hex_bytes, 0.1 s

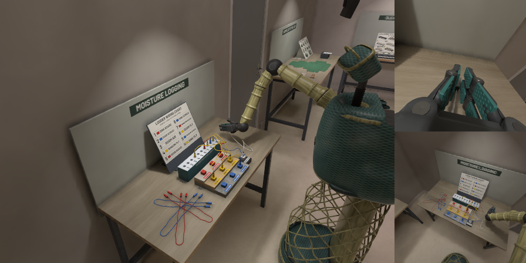R 161 1077 1833, -62 39 68, 74 0 68, 11. Base. Camera 1166, -2 52 86, 100 5 0

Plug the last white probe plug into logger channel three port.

8B27DE7B69417D1771FFF800800800
